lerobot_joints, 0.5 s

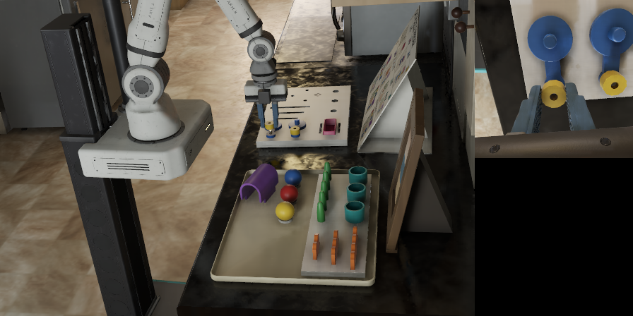R joints -9 13 141 0 27 -86, 380 53 65, 0 0 -100, 99 11 0, 25. Torso joints 563. Base. Camera 871 -1665 939, -29 83 -48, 96 27 -11
{"j1.pos": -9.5, "j2.pos": 12.6, "j3.pos": 140.8, "j4.pos": -0.3, "j5.pos": 26.6, "j6.pos": -86.4, "grip.pos": 23, "t1.pos": 563.5, "forward.pos": 0.0, "left.pos": 0.0, "turn_left.pos": 0.0}

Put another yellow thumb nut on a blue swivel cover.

{"j1.pos": -9.1, "j2.pos": 13.6, "j3.pos": 140.7, "j4.pos": -0.3, "j5.pos": 25.7, "j6.pos": -86.6, "grip.pos": 0, "t1.pos": 563.5, "forward.pos": 0.0, "left.pos": 0.0, "turn_left.pos": 0.0}
